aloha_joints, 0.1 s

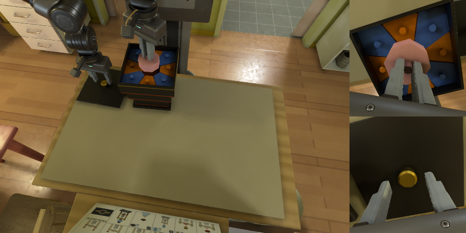R joints 115 35 -122 131 -64 4 8, 410 -246 61, 0 0 -100, -11 -99 0, 50. L joints 129 -2 -101 96 -72 35 -19, 447 -31 257, 5 -3 -100, -50 -86 0, 12. Torso joints 640. Base. Camera 884 85 696, -46 -3 -89, -8 100 1
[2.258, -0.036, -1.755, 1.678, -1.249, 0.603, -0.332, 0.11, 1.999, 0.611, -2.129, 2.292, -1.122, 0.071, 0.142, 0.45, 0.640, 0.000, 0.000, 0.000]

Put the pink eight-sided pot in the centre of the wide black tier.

[2.251, -0.038, -1.725, 1.742, -1.242, 0.587, -0.267, 0.08, 2.000, 0.610, -2.129, 2.290, -1.122, 0.072, 0.141, 0.45, 0.640, 0.000, 0.000, 0.000]
